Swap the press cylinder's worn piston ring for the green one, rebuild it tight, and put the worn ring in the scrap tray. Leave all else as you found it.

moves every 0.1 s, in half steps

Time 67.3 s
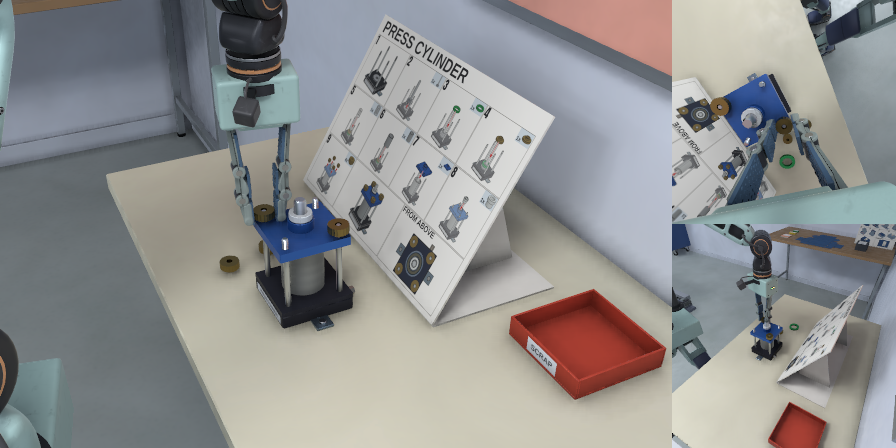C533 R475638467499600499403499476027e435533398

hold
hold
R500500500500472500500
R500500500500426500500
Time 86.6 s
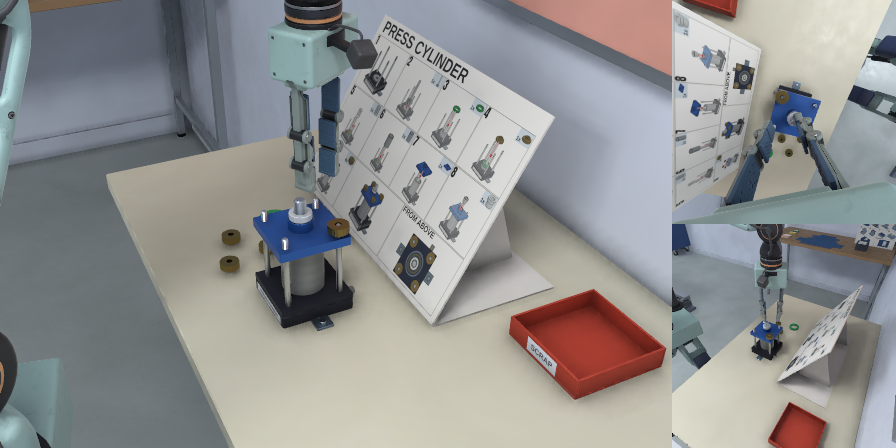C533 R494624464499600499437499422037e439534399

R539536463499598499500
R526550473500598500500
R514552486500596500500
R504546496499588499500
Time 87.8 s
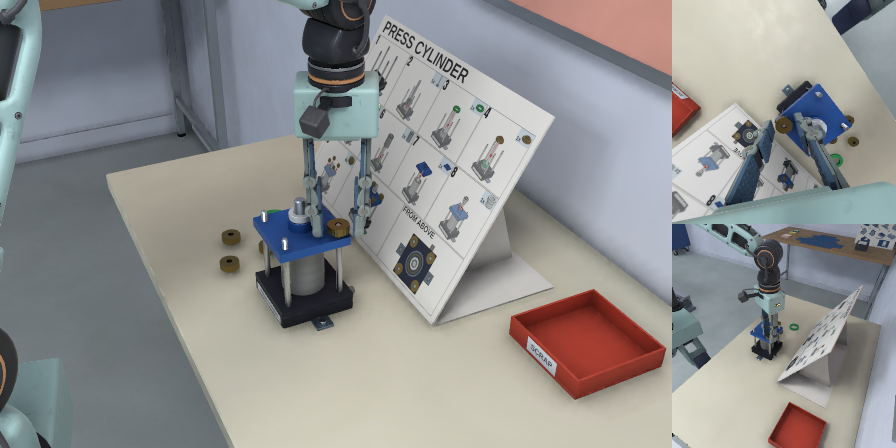C533 R499638459499600499400499502035e440536403

hold
hold
hold
hold
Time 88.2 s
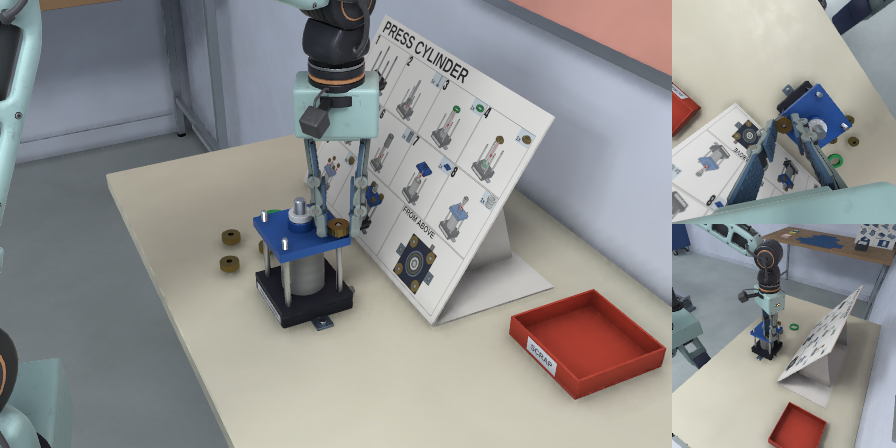C533 R499638459499600499400499502027e440536403

R500500500500492500500
R500500500500450500500
R500500500500406500500
R500500500500386500500
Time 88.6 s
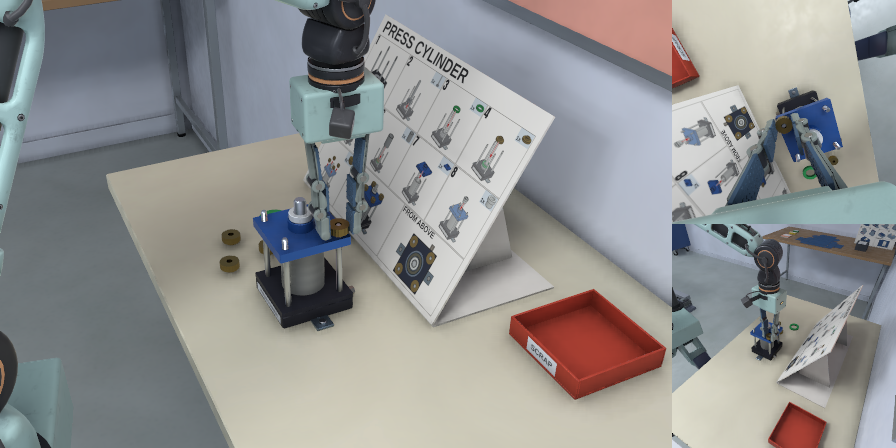C533 R499638459499600499411499455027e441536402

R500500500500382500500
R500500500500384500500
R500500500499382501500
R500500500499382501500
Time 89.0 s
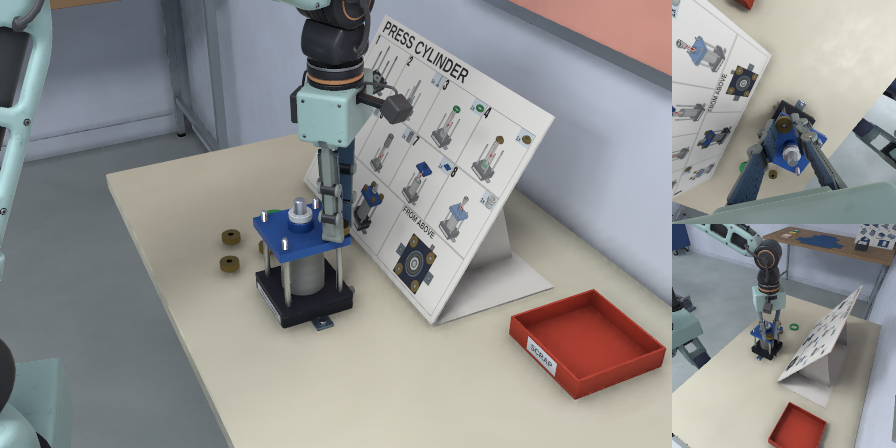C533 R499638459500600499478499402027e444536399

R500500500499382501500
R500500500499382501500
R500500500499382501500
R500500500499382501500
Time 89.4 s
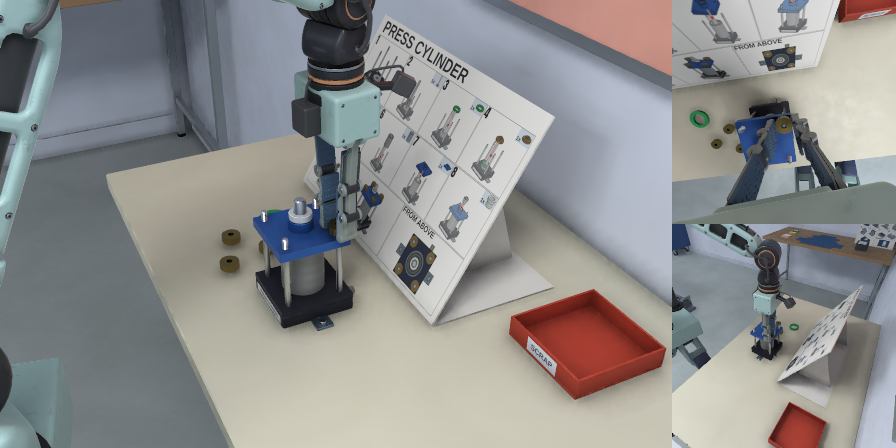C533 R499638459499600499554500416027e446536397

R500500500499382501500
R500500500500382500500
R500500500500384500500
R500500500500382500500
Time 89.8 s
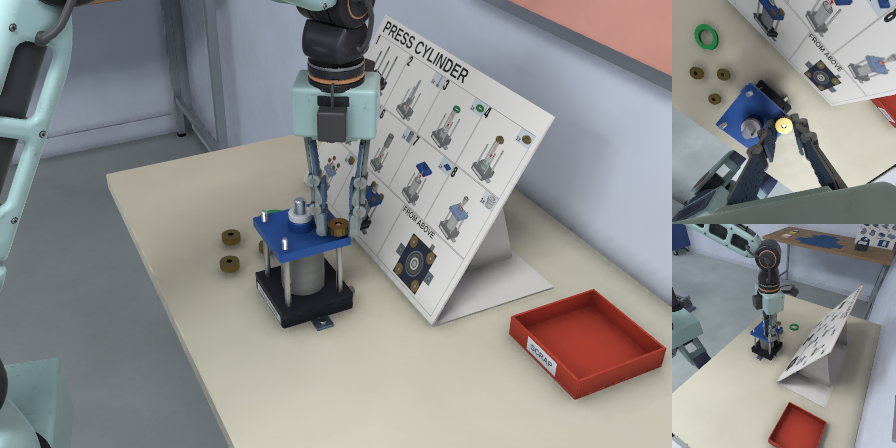C533 R499638459499600499600501500027e449536394

R500500500500382500500
R500500500500380500500
R500500500499382501500
R500500500499384501500
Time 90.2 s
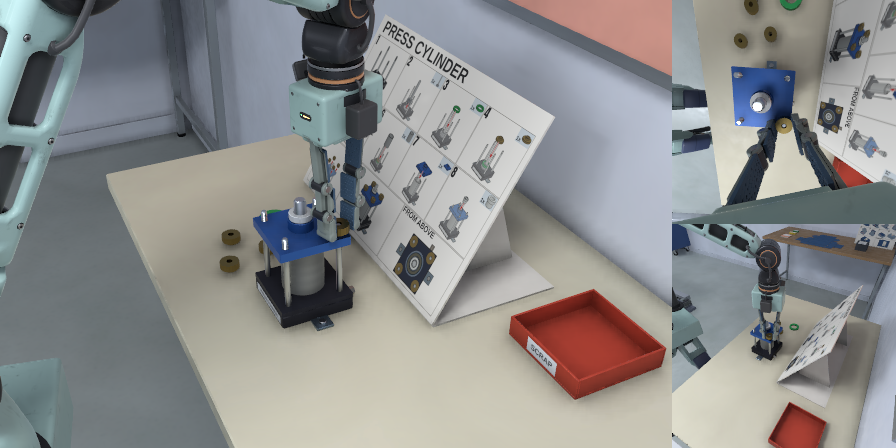C533 R499638459499600499563501578027e453537392

R500500500500382503500
R500500500500382503500
R500500500500390500510
R500500500500430500507
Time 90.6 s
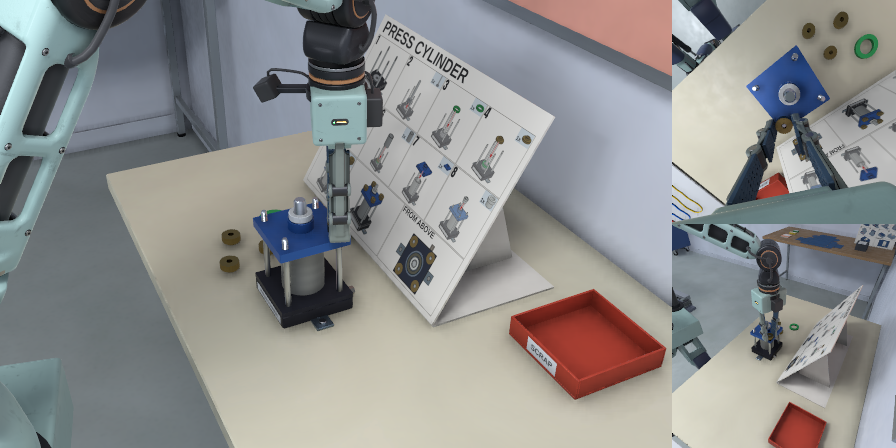C533 R499638459499600500492500600029e456538389

hold
hold
R500500500500508500500
R500500500500550500500
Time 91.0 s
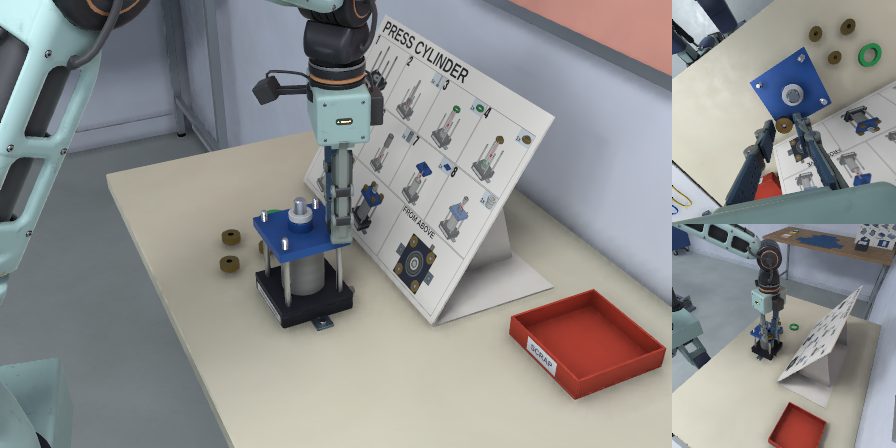C533 R499638459499600500488500599034e457538388

R499500501500594500500
R499500501500614500500
R500500500500618500500
R501500499499618499500
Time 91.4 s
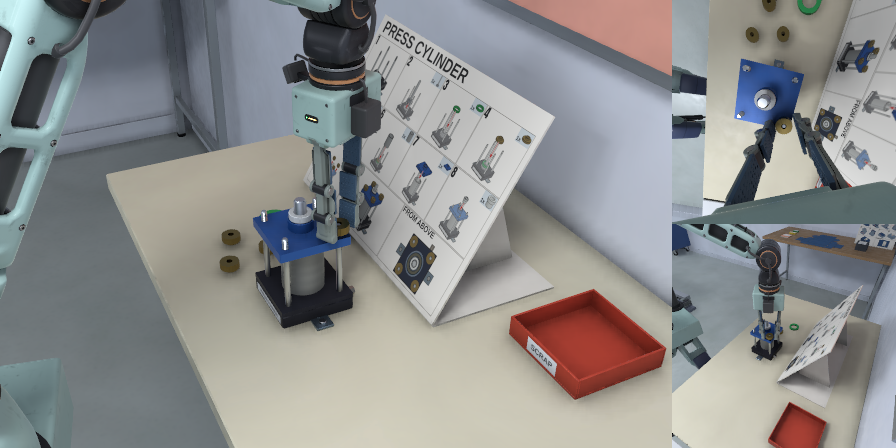C533 R499638459499600500567501574034e454537391

R500500497499618499500
R500500500500616500500
R500500500500616500500
R500500500500618500500
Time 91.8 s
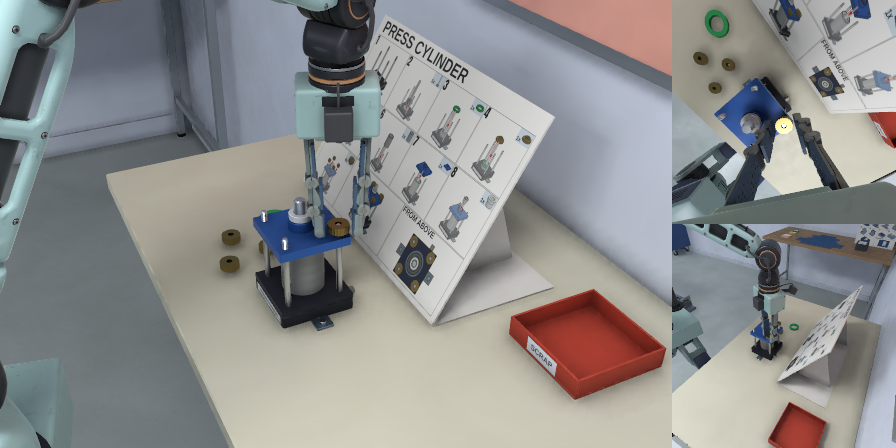C533 R499638459499600499600501494034e450536394

R500500500500618500500
R500500500500616500500
R500498500500618500500
R500498500500618500500
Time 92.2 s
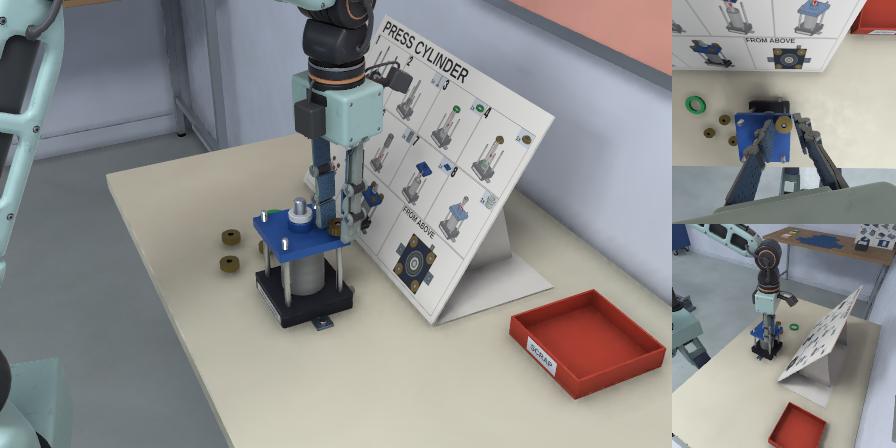C533 R499638459499600499567500425034e447536396

R500500500499618499500
R500500500499618499500
R500500500500618500500
R500500500500618500500
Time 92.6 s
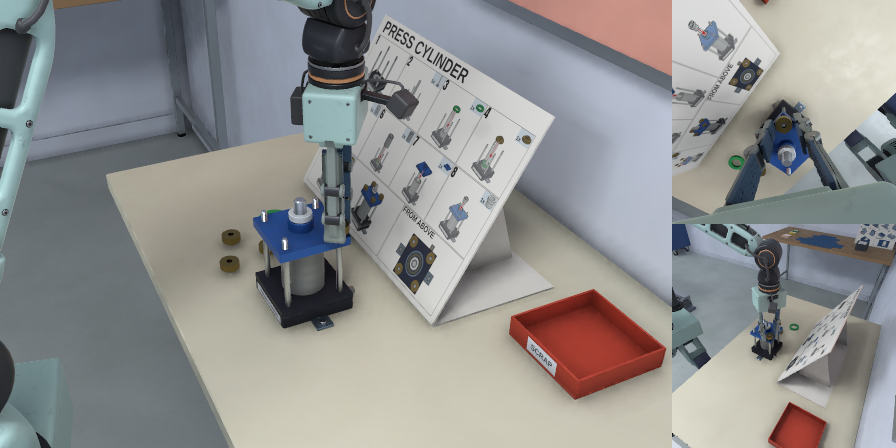C533 R499638459499600499473499404034e445536399

R500500500500616500500
R500500500501618499500
R500500500500618497500
R500500500500618500500e482502519
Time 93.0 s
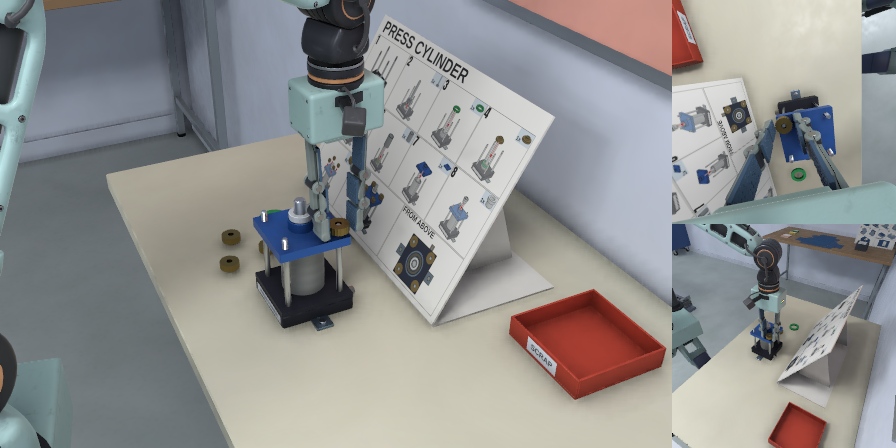C533 R499638459499600499408499461034e442536401

R500500500500610500466
R500500500500566500500
R500500500500524500500
hold
